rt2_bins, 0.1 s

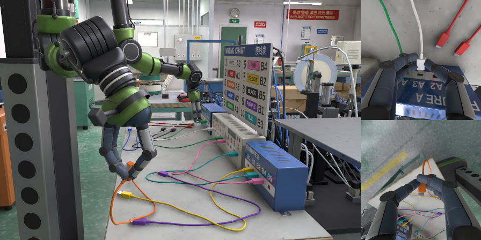R 335 -479 172, -1 1 -100, -97 24 1, 1, tips 0 -10 143, 12 0 141, -12 16 147. L 379 512 58, 15 -9 -99, -18 98 -11, 10, tips 0 14 144, 12 -14 146, -12 -13 146. Base. Camera 497 -982 383, -13 97 -22, 99 13 0

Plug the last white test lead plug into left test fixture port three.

0 128 128 128 128 128 128 255 128 129 127 128 128 128 128 128 128 131 129 128 128 128 128 255 128 128 128 128 128 128 128 128 128 128 128 128
